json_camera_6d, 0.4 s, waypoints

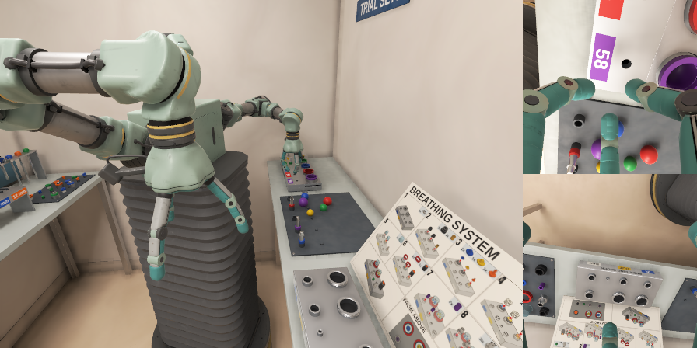R -111 94 425, 5 92 39, 31 -39 87, 142, tips 0 -82 147, 71 41 147, -71 41 147. L 151 -24 1273, 6 92 39, 73 -31 61, 33, tips 0 25 146, 21 -12 146, -22 -13 146. Base. Camera 583, -5 -92 -39
{"right": {"position": [-0.111, 0.094, 0.425], "rotation": [-0.949, -0.077, 0.306, 0.311, -0.386, 0.868], "gripper": 0.142, "thumb": [0.000, -0.082, 0.147], "index": [0.071, 0.041, 0.147], "middle": [-0.071, 0.041, 0.147]}, "left": {"position": [0.151, -0.024, 1.273], "rotation": [-0.681, -0.251, 0.688, 0.730, -0.305, 0.612], "gripper": 0.033, "thumb": [0.000, 0.025, 0.146], "index": [0.021, -0.012, 0.146], "middle": [-0.022, -0.013, 0.146]}, "base": [0.000, 0.000, 0.000]}

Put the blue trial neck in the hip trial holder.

{"right": {"position": [-0.111, 0.094, 0.425], "rotation": [-0.949, -0.078, 0.306, 0.311, -0.387, 0.868], "gripper": 0.142, "thumb": [0.000, -0.082, 0.147], "index": [0.071, 0.041, 0.147], "middle": [-0.071, 0.041, 0.147]}, "left": {"position": [0.143, 0.038, 1.129], "rotation": [-0.482, -0.321, 0.815, 0.874, -0.231, 0.427], "gripper": 0.033, "thumb": [0.000, 0.025, 0.146], "index": [0.021, -0.012, 0.146], "middle": [-0.022, -0.013, 0.146]}, "base": [0.000, 0.000, 0.000]}
